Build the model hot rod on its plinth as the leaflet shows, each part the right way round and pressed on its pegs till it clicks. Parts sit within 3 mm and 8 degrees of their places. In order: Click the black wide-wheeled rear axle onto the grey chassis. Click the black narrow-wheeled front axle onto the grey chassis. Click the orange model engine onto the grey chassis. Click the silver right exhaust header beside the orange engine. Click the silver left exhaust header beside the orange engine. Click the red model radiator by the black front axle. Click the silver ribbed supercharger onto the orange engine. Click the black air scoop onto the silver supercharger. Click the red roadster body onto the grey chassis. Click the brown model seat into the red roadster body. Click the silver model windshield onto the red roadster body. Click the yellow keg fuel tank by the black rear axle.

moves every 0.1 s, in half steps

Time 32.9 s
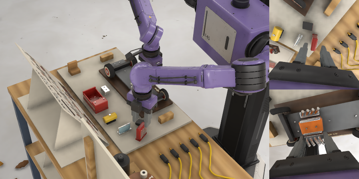C542 R519767556500600500446500584053e504682633 L510764495500600500584500445039e583683463

hold
L500500500
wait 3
R502498500
R504498500
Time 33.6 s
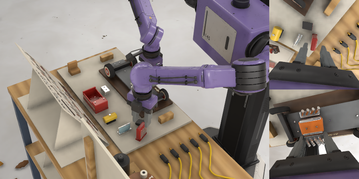C542 R519768556500600500446500584053e504682633 L510764495500600500584500445039e583683463

hold
hold
hold
hold
R498514500 L498518500
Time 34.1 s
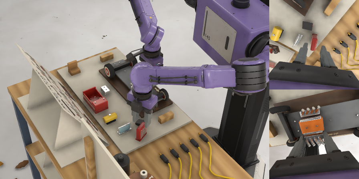C542 R520767556500600500446500584053e504682633 L510764495500600500584500445039e583683463

R496526498 L498536502500498500500
R494534498 L498552502
R496532498 L498554502
R498528500 L500542500
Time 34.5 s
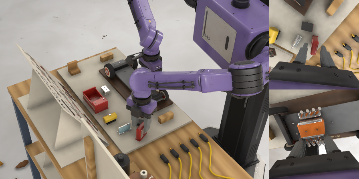C542 R519772556500600500446500584053e503684631 L509771495500600500584499446039e581686463

R500526502
R500524502
R500522500
hold
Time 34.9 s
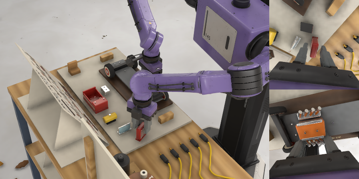C542 R519774556499600500446500584053e503685631 L510773495500600500584500446039e580687463

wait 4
R500520500
hold
L496502496
hold
hold
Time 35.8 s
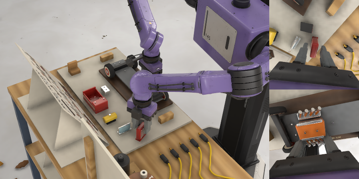C542 R519774556499600500446500584053e503685631 L510773495500600500584500446039e580687463

L496502498
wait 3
R500508500
R500500500
R500496500
